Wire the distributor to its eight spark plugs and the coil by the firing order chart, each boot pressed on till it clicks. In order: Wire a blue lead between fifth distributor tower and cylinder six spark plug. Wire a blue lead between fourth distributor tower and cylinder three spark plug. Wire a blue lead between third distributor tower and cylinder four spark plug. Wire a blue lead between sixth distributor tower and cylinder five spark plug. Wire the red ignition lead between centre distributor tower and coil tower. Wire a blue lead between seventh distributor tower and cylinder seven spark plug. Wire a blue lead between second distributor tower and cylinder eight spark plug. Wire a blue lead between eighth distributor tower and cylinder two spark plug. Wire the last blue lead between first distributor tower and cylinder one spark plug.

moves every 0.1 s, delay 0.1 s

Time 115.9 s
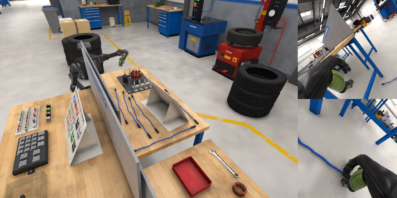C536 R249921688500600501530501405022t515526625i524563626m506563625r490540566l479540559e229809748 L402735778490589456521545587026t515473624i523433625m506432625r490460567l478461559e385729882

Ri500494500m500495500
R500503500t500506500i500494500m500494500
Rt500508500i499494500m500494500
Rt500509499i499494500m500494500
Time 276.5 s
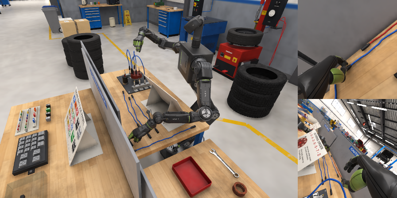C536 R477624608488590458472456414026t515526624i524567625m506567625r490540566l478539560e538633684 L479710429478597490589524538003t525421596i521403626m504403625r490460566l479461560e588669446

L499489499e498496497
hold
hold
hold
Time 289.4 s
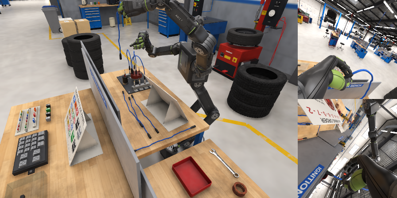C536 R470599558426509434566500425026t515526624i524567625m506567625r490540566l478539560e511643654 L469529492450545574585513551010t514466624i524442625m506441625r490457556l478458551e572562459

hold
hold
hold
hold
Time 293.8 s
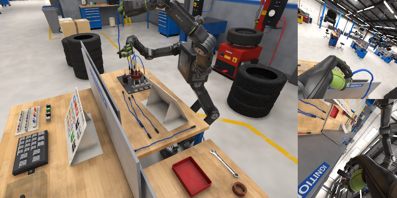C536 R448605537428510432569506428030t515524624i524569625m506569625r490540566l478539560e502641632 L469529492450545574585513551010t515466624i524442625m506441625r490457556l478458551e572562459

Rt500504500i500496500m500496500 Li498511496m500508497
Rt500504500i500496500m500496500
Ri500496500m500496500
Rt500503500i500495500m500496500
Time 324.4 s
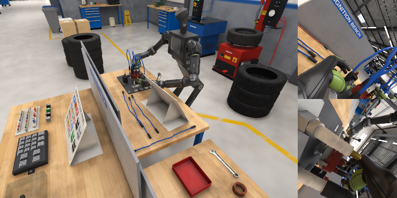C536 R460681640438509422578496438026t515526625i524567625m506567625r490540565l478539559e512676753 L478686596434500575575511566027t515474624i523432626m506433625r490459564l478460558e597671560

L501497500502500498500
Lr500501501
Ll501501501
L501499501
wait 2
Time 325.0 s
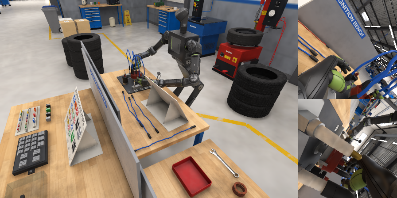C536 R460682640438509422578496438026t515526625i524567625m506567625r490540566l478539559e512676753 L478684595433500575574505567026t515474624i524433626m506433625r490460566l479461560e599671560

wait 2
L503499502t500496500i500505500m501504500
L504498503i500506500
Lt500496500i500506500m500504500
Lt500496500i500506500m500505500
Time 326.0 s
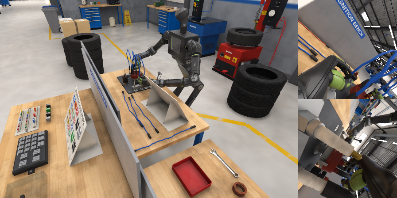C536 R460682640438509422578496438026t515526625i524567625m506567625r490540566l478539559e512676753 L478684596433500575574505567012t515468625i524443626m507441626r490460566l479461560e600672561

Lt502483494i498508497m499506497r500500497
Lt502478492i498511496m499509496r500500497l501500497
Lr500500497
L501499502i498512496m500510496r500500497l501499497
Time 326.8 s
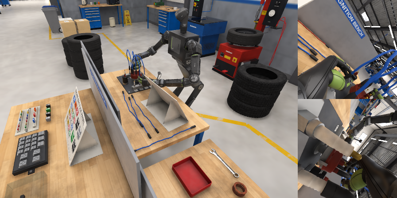C536 R460682640438509422578496438026t515526625i524567625m506567625r490540566l478539559e512676753 L478684596433500575574505567009t515466624i525443626m507441625r490460560l479460554e600672561

hold
Lt504468486i495517493m499516493r499499499l500499499
Lt505464482i495520491m499518491
L501502502t505464482r500499499l500499499
L501504503i498521490r500499499l500499499
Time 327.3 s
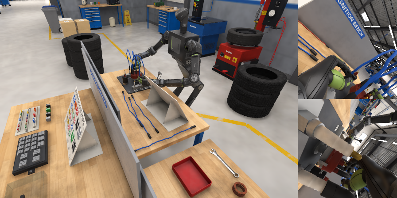C536 R460682640438509422578496438026t515526625i524567625m506567625r490540566l478539559e512676753 L478684596433500574574505567008t515466624i520443626m510441625r490459557l478459552e600672561

L501507503t505463481m495518491
L501509504
L501510504
L502511504
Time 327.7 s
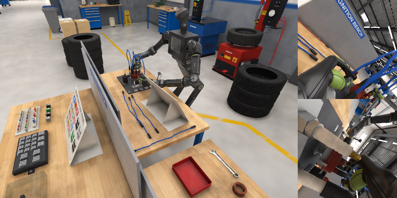C536 R460681640438509422578496438026t515526625i524567625m506567625r490540566l478539559e512676753 L478685597433499574574506567008t517465624i525443626m511441625r490458556l478458551e599673561

hold
hold
hold
L501511504
L500512504
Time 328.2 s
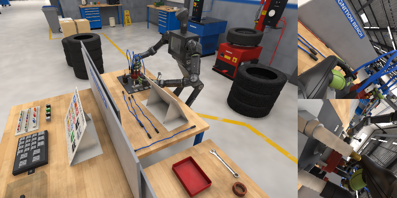C536 R460681640438509422578496438026t515526625i524567625m506567625r490540566l478539559e512676753 L479685597433499574574506567008t517465624i525443626m511441625r490458556l478458551e599673561

L500513504
L500513504
L501513504
hold
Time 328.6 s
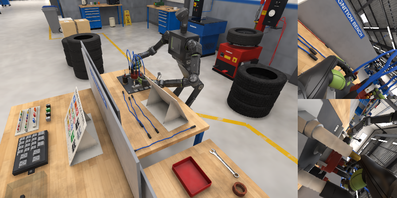C536 R460681640438509422578496438026t515526625i524567625m506567625r490540566l478539559e512676753 L478685597433498574574506567008t519464624i525442626m511441625r490458556l478458551e598673562

hold
L502513504t502463479i494523489m494520489r500499499
L502514504t502462479i494524489
L503515504
L503515504m495521489
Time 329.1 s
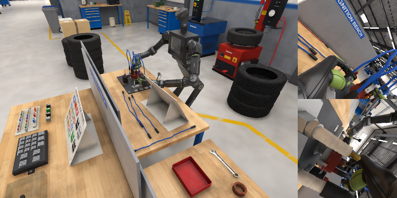C536 R460681640438509422578496438026t515526625i524567625m506567625r490540566l478539559e512676753 L478686597433498574574507567008t520464623i525441626m510441625r490457556l478458551e598673562

hold
L504515504
hold
hold
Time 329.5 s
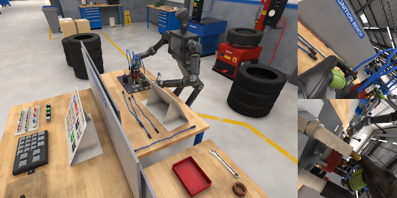C536 R460681640438509422578496438026t515526625i524567625m506567625r490540566l478539559e512676753 L478686598433498574574507567007t521462623i524439627m506440626r490457556l478458551e598673562

L505514504
L506514504
L506514504
L507514504
L508514504
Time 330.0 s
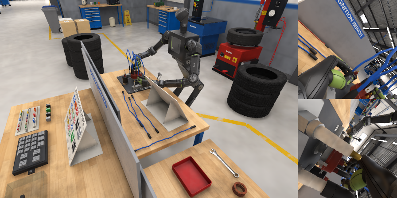C536 R460681640438509422578496438026t515526625i524567625m506567625r490540566l478539559e512676753 L478686598433498574574507567007t521461623i524438627m506439626r490457556l478458551e598673562

L508514504
hold
hold
hold
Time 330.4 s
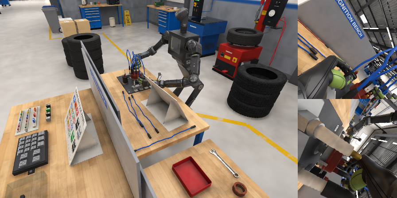C536 R460681640438509422578496438026t515526625i524567625m506567625r490540566l478539559e512676753 L479686598433498574574507567007t520460622i524438627m506438627r490457556l478458551e599673562

L504509503t500482492i498515495m499513494
L502504501t501500500i500501500m500501500
L501501500t500502500i499498500m500498500
L500499500t500504500i499496500m500497500
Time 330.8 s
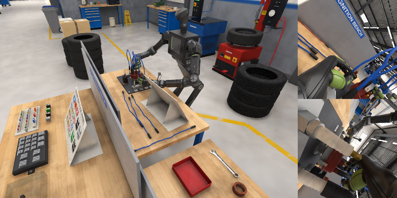C536 R460682640438509422578496438026t515526625i524567625m506567625r490540566l478539559e512676753 L479686598433499574574506567009t521461623i525437627m507437627r490457556l478458551e599673562

L500497499t497508500i499493498m500495498r500501502l500501501
L500495498t495510501i499496498m500496498r500503503l500500503
L500492497t496506502i500499499m500499499r500502506l500501504
L500490497t497503501i500502500m500502500r500501504l501503504
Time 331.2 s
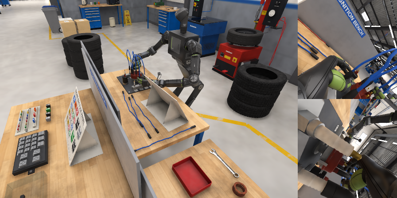C536 R460681640438509422578496438026t515526625i524567625m506567625r490540566l478539559e512676753 L478686597433500575575505567023t519469623i524431626m507432626r490459558l478459552e600673562

L500493498i500503500l501502504
Lt499500500r500500502l501501504
Lt499500500r500500502
Lr500500502
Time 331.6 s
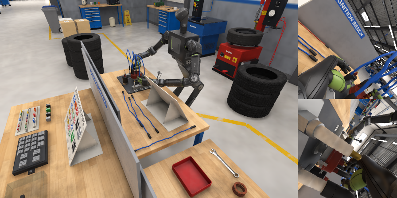C536 R460681640438509422578496438026t515526625i524567625m506567625r490540566l478539559e512676753 L478683596433500575575505566023t516472624i523434626m507434626r490460562l479461558e600672561

Lt499496500i500506500m500506500r500500503
L502499500
L503500499t500496500i500506499m500506499
Lt500496500i500506499m500506499
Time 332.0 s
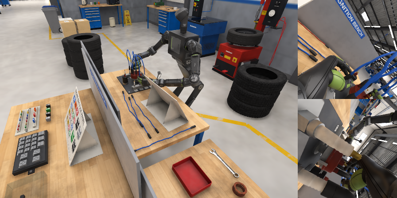C536 R460682640438509422578496438026t515526625i524567625m506567625r490540566l478539559e512676753 L478683596433500575575505567016t515469624i524438626m507438626r490460566l479461559e600672561

Lt500496500i500505500m500501500
Lt500501500
Lt500495498i500500499m499504498
Lt501487496i499503498m499508497r500500498l500499498
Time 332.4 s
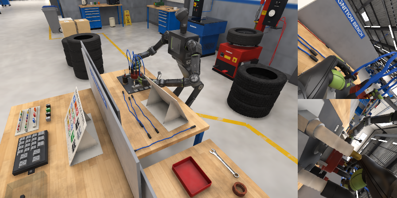C536 R460682640438509422578496438026t515526625i524567625m506567625r490540566l478539559e512676753 L479684596433500575574505567012t515469625i524443626m507440626r490460566l479461559e600672561

Lt502480493i498507497m499510496r500500497l501500497
Li498508497l501500497
Lt502475490i498511496m499513494r500500497l501500497
Lt503473489i498512495m499514493r500500497
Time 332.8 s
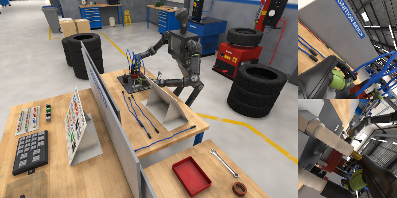C536 R460682640438509422578496438026t515526625i524567625m506567625r490540566l478539559e512676753 L479684596433500575574505567009t516466624i523443625m506441626r490460563l479461556e600672561

L501499501r500500497l500500498
L500499502i498512495m500514493r500500497l500500498
L499499503
Lt503473489i498513495m500515493r500499497l500499498
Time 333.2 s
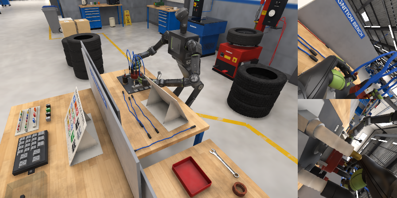C536 R460682640438509422578496438026t515526625i524567625m506567625r490540566l478539559e512676753 L478684596433500575574505567008t516466624i523443625m506442625r491460559l479461554e600672561

hold
hold
Lt504461480i496519492m497521489r499499499l500499499
Lt505458476i495521490m497522487
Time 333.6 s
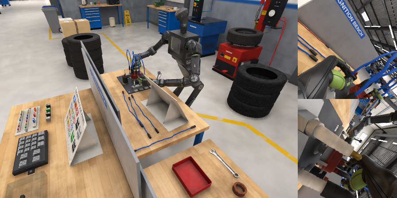C536 R460681639438509422578496438026t515526625i524567625m506567625r490540566l478539559e512676753 L478684596433500575575505567008t516466624i524443625m508442625r491459557l479460552e600673561

L501501502t505457476m497523487r499498499l500499499
L501504502t505457475
L501506503
L500508504t505457475i493521490m498524487
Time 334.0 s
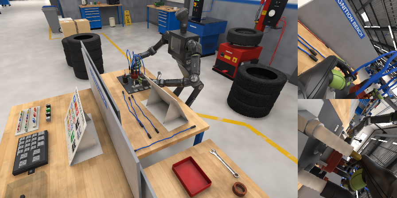C536 R460681640438509422578496438026t515526625i524567625m506567625r490540566l478539559e512676753 L478684596433500574574505567007t517465624i526444625m507442625r490457556l478458551e600673561

L500510504
L501512505
L502514505
L502516505
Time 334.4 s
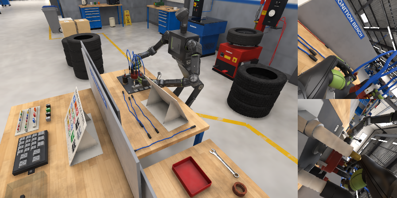C536 R460681640438509422578496438026t515526625i524567625m506567625r490540566l478539559e512676753 L478684597433498574574506567007t519464624i525442626m507441626r490457556l478458551e599673561

Li494525488
L503515505
hold
hold
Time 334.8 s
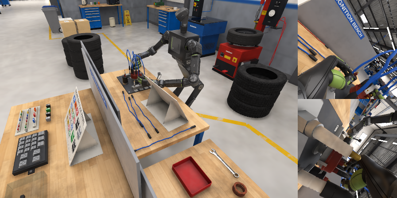C536 R460681640438509422578496438026t515526625i524567625m506567625r490540566l478539559e512676753 L478685597433498574574507567007t520463623i524441626m507441626r490457556l478458551e598673562

L504514506
L505515507
L506515507
L506515507
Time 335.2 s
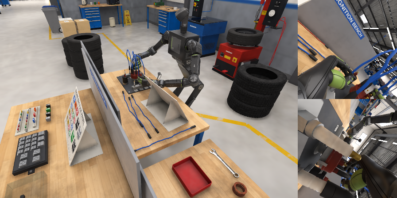C536 R460681640438509422578496438026t515526625i524567625m506567625r490540566l478539559e512676753 L478685597433498574574507567007t520462623i524440627m507441626r490457556l478458551e599673562

L506515507
L506516507e501500499
hold
Lt503460476m497528484
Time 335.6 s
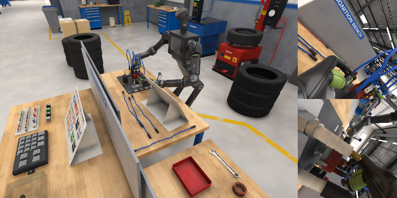C536 R460681640438509422578496438026t515526625i524567625m506567625r490540566l478539559e512676753 L479685597433498574574508567007t519462623i524440627m507439627r490457556l478458551e599673561

hold
hold
L505517507t503457473i494529486m496529483
L505518507t503456472m496530483
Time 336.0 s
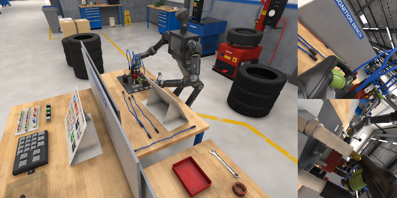C536 R460681640438509422578496438026t515526625i524567625m506567625r490540566l478539559e512676753 L479685597433498574574508567007t519462623i524440627m508439627r490457556l478458551e599673561

L505519507m496530482
L505520507i493530485m496531482
L505517507t504457472
hold
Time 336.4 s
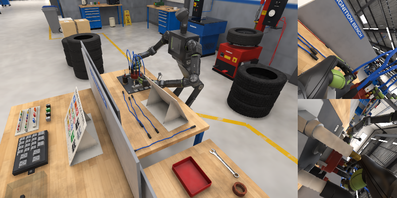C536 R460681640438509422578496438026t515526625i524567625m506567625r490540566l478539559e512676753 L479686598433497574573508567007t519461623i525440627m508438628r490457556l478458551e599673561

L505517507
hold
R501499502 Lt503458473
R505497506 L504514506t501468483i494522490m497524487r500501502l500501501
R509494512 L503511505t497492496i497506496m498508494r500501504l501502506
R514490519500501499500 L502509504t496511501i499495498m499496497r500502508l501502505
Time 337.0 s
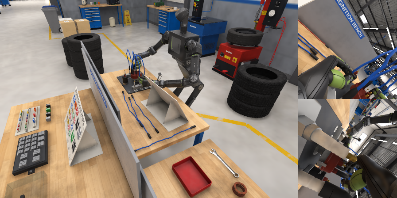C536 R461681640438509422578496438026t515526625i524567625m506567625r490540566l478539559e512676754 L479686597433498574574507567007t519460623i525439627m508438628r490458556l478459551e599673561

R518487524500501498500 L502506503t495515502i500495499m499496498l500501503
R519484526500503495500 L501500501t495516502i499496499m499497498r500501505l500500502
R518482525500505492500 L501493498t498507501m499498499r500500502
R514482522500507489500 L505492493t500501500m499499500r500500502l501500502
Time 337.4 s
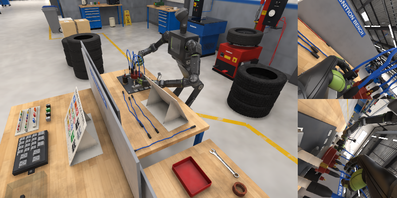C536 R468675651436513424575492435026t515526625i524567625m506567625r490540566l478539559e517670765 L479687598433500575575505566028t515475625i524432625m506432625r490460565l478461557e599673561

R509483518500508486500 L511492488t501498500i500501501m500500501
R507484515500509484500 L517489483499500501500l500500502
R506483514500509484500 L521484480497500501500i500501500
R506483514501509484500 L523474482494499502500m500501500l500500501
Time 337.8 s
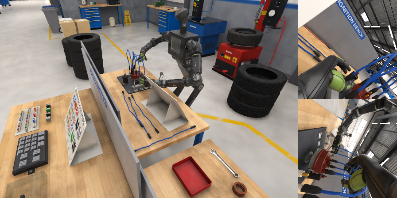C536 R471669659431528433563477426026t515526625i524567625m506567625r490540566l478539559e517656777 L484683592433501574574506567027t515474625i524433626m506432626r490460566l478461559e603669558

R506483514501509484500 L523466488491498504500
R506483514500509484500 L520458496488498505500e525490496
R505484514500509485500 L517454502486498506500e520489496
R504484514501509485500 L516453506485498506500
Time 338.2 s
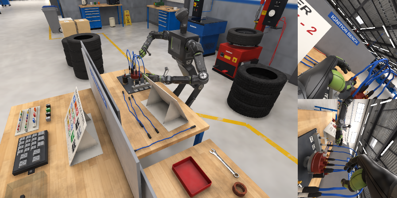C536 R473662666431545443545465418026t515526625i524567625m506567625r490540566l478539559e514636784 L493668588431508572572520566026t515474625i524433625m506433625r490460566l478461559e615663554

R503484514501509485500 L515455507484499506500
R503484514500509485500 L513460504484500505500
R503484513500508486500 L511468500485502504500
R502484511500506487500 L509477498487504503500
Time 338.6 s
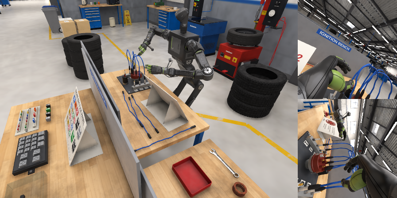C536 R474657673435560453524458413026t515526625i524567625m506567625r490540566l478539559e517622787 L499651590430519568569540560026t515474625i524433625m506433625r490460566l478461559e620650548

R500487508500504489500 L507484497489504501500
R499488505500502492500 L505491497492504500500
R497489504500501493500 L503492498493505500500
R498488504500501492500 L503493498493504500500e505529511
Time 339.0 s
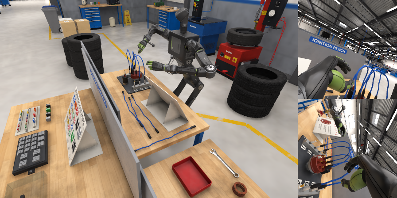C536 R474652676442569457514456411026t515526625i524567625m506567625r490540566l478539559e520617789 L502646589434529569572550549026t515474625i524433625m506433625r490460566l478461559e623644547

R497487505501501492500 L504494495493503500500
R495486505501500492500 L505495492493503500500
R495484504500498492500 L505492494492504500500
R495484503500498491500 L505492495492504500500
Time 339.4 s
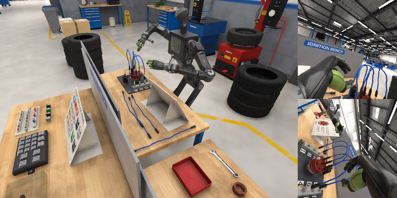C536 R473648678450576458509456411026t515526625i524567625m506567625r490540566l478539559e521614789 L503644587437536569574554540026t515474625i524433625m506433625r490460566l478461559e624656552

R493481503500497489500 L505491494490505500500
R490474504500496486500 L507490493487507500500
R488468505500494483500 L508487492484509500500
R488467506500494481500 L508486491483509499500
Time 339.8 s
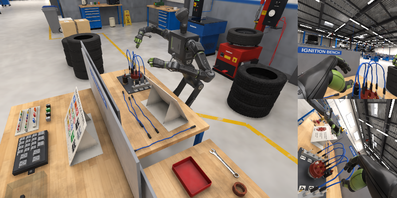C536 R470640679465583456505455411026t515526625i524567625m506567625r490540566l478539559e517619788 L506641585443547567577558525026t515474625i524433625m506433625r490460566l478461559e623657552

R489470506500494482500 L508486491483509499500
R490473505501495485500 L509486491483509499500
R493478504501496488500 L509486491483509500500
R497485503501497492500 L510486491483509500500
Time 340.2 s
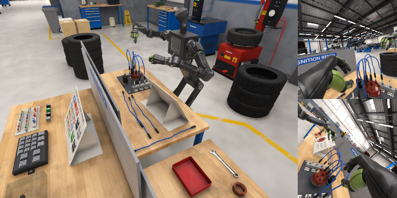C536 R465627681491588454501454411026t515526625i524567625m506567625r490540566l478539559e505630778 L509636580452564560580560499026t515474625i524433625m506433625r490460566l478461559e620652549

R499491502501498495500 L510486492483509499500
R500496501 L510486492483509499500
L509487492483510499500
L509487492483510499500
